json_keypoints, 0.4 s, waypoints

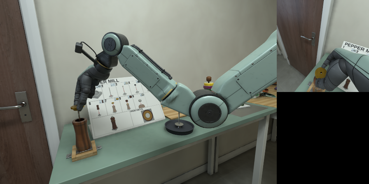R 810 131 199, 22 36 -91, 85 -52 0, 27, tips 20 24 149, 20 84 150, 8 54 76, -14 51 67. Base. Camera 404 488 325, 40 -90 -19, -92 -39 -6
{"arm": {"points": [783.8, 87.7, 307.2, 790.6, 143.2, 198.5, 830.4, 118.8, 198.6], "thumb": [20.4, 23.6, 148.8], "index": [19.6, 84.3, 150.4], "middle": [8.2, 54.3, 76.1], "ring": [-13.5, 51.3, 67.1]}, "base": [0.0, 0.0, 0.000]}

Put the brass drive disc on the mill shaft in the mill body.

{"arm": {"points": [783.6, 88.3, 274.1, 797.3, 139.3, 165.3, 823.3, 123.3, 165.3], "thumb": [20.2, 34.4, 146.8], "index": [21.7, 72.9, 148.2], "middle": [8.2, 54.4, 76.1], "ring": [-13.5, 50.5, 67.6]}, "base": [0.4, 0.0, 0.000]}
